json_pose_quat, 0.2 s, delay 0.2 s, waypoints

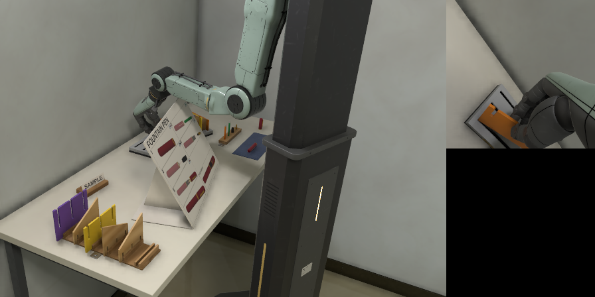R 570 40 96, 2 -40 -92, 90 40 -15, 0, tips 20 46 148, 31 64 150, 8 65 149, -14 51 68. Base. Camera -762 905 817, 66 -61 -45, -65 -75 6
{"arm": {"position": [0.570, 0.040, 0.096], "rotation": [0.119, 0.521, 0.829, -0.166], "gripper": 0.000, "thumb": [0.020, 0.046, 0.148], "index": [0.031, 0.064, 0.150], "middle": [0.008, 0.065, 0.149], "ring": [-0.014, 0.051, 0.068]}, "base": [0.000, 0.000, 0.000]}

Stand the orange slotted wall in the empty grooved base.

{"arm": {"position": [0.573, 0.028, 0.083], "rotation": [0.025, 0.539, 0.835, -0.108], "thumb": [0.022, 0.063, 0.142], "index": [0.029, 0.055, 0.147], "middle": [0.008, 0.059, 0.146]}}
